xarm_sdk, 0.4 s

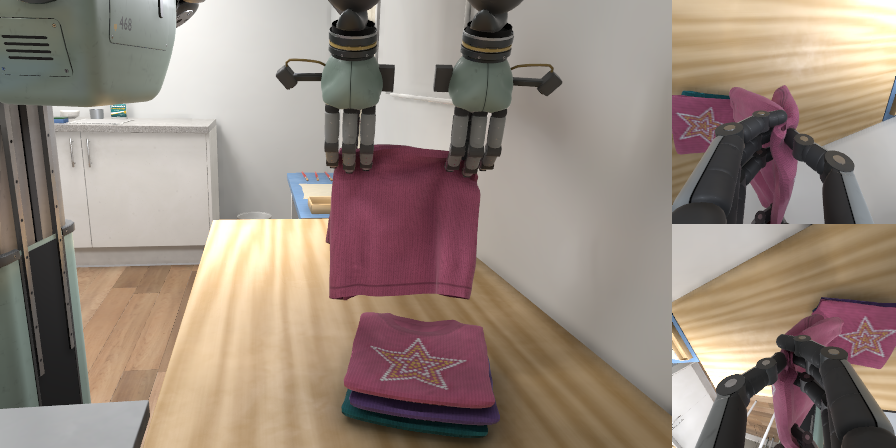R 609 -53 295, 0 35 -94, 0 -94 -35, 1, tips 0 -5 143, 23 1 144, 0 14 147, -23 6 144. L 447 -52 294, -1 35 -94, 0 94 35, 4, tips 0 7 143, 23 -6 144, 0 -15 147, -23 -8 145. Base. Camera 473 -783 398, -6 96 -27, 100 7 3
right.set_servo_cartesian([609.3, -52.9, 294.9, -159.5, -0.1, -0.1])
right.set_gripper_position(10)
right.move_thumb(0.0, -4.8, 142.5)
right.move_index(23.0, 1.3, 143.5)
right.move_middle(0.0, 14.3, 147.2)
right.move_ring(-23.0, 5.9, 144.0)
left.set_servo_cartesian([446.7, -51.7, 293.7, 159.4, -0.3, -179.8])
left.set_gripper_position(30)
left.move_thumb(0.0, 7.5, 143.0)
left.move_index(23.0, -6.0, 144.4)
left.move_middle(0.0, -14.6, 146.7)
left.move_ring(-23.0, -8.2, 145.2)
base.move(0.0, 0.0, 0.0)

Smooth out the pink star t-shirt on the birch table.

right.set_servo_cartesian([607.3, -50.9, 296.9, -159.5, -0.2, -0.1])
right.set_gripper_position(4)
right.move_thumb(0.0, 4.8, 137.4)
right.move_index(23.0, 1.2, 143.5)
right.move_middle(0.0, 2.2, 142.9)
right.move_ring(-23.0, 4.3, 144.0)
left.set_servo_cartesian([444.6, -49.8, 295.2, 159.4, -0.2, -179.8])
left.set_gripper_position(0)
left.move_thumb(0.0, -4.1, 137.1)
left.move_index(23.0, -4.3, 143.7)
left.move_middle(0.0, -4.6, 143.5)
left.move_ring(-23.0, -4.4, 144.0)
